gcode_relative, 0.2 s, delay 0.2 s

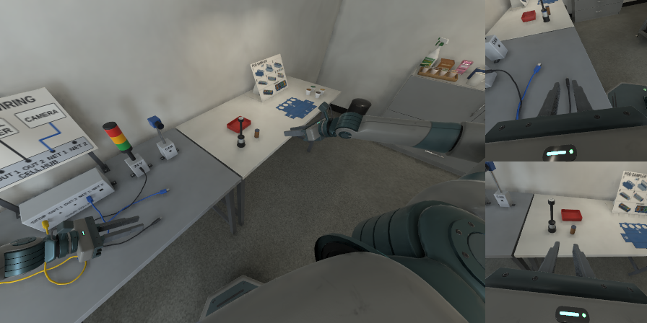R 583 -513 216, 80 17 -57, 21 -98 0, 34. L 525 214 66, 25 -76 -60, -95 -31 0, 32. Base. Head -26 47. Camera 126 -36 680, 61 -30 -73, -44 -90 0

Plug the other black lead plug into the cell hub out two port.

G4 P0
